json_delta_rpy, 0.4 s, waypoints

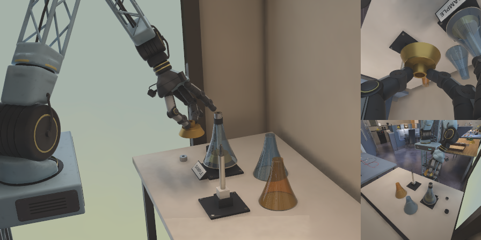R 562 366 248, 33 -37 -87, 75 66 1, 20, tips 0 -25 175, 30 99 175, 0 19 177, -30 99 175. Base. Camera 151 -1280 902, 21 91 -36, 97 -25 -7

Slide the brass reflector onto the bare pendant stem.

{"arm": {"position": {"x": 68.0, "y": -63.7, "z": 41.5}, "rotation": {"roll": -0.5, "pitch": -0.1, "yaw": -6.9}, "grip": 0.04, "thumb": {"thumb_x": 0.0, "thumb_y": 17.2, "thumb_z": -6.4}, "index": {"index_x": 0.0, "index_y": -2.6, "index_z": 0.6}, "middle": {"middle_x": 0.0, "middle_y": -25.3, "middle_z": -11.0}, "ring": {"ring_x": 0.0, "ring_y": -4.4, "ring_z": 2.0}}, "base": {"forward": 0.2, "left": 0.0, "turn_left": 0.0}}
